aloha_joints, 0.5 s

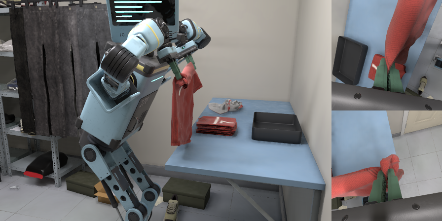R joints 152 59 -71 137 112 -104 81, 335 -236 1191, 46 0 -89, 1 -100 0, 6. L joints 153 32 -73 131 108 -93 17, 328 72 1191, 46 -15 -87, -89 -8 -46, 3. Torso joints 411. Base. Camera 647 -1427 1361, -29 93 -25, 96 29 0
[2.667, 0.552, -1.268, 2.282, 1.890, -1.618, 0.295, 0.02, 2.648, 1.033, -1.234, 2.388, 1.959, -1.819, 1.410, 0.06, 0.411, 0.000, 0.000, 0.000]

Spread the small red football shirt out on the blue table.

[2.523, 0.577, -1.352, 2.238, 1.774, -1.577, 0.188, 0.03, 2.495, 1.027, -1.317, 2.338, 1.812, -1.763, 1.334, 0.04, 0.411, 0.000, 0.000, 0.000]
